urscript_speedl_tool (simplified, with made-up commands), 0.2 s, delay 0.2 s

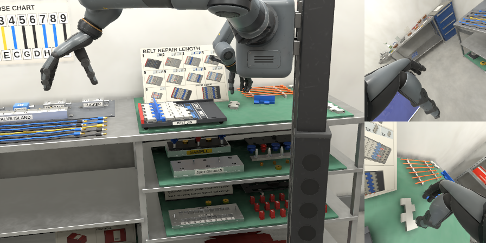R 244 503 2007, -3 100 3, 78 0 63, 52, tips 17 13 124, 27 82 125, 6 82 125, -16 81 121. L -302 247 1127, 0 100 0, 98 0 21, 96, tips 17 13 122, 29 -106 123, 6 -107 125, -18 -107 121. Base. Camera 598, -1 31 95, 100 3 0

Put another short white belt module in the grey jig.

right: speedl(in_tool([0.013, 0.001, 0.000, -0.02, -0.02, 0.70]), a=5)
right: rq_move(130)
right: set_thumb([0.000, -0.003, 0.000])
right: set_index([-0.001, -0.001, 0.000])
right: set_middle([0.000, 0.000, 0.000])
right: set_ring([0.000, 0.000, 0.000])
left: speedl(in_tool([0.000, 0.000, 0.000, 0.00, 0.00, 0.00]), a=5)
left: rq_move(0)
left: set_thumb([0.000, 0.000, 0.000])
left: set_index([0.000, 0.000, 0.000])
left: set_middle([0.000, 0.000, 0.000])
left: set_ring([0.000, 0.000, 0.000])
set_base([0.000, 0.000, 0.00])
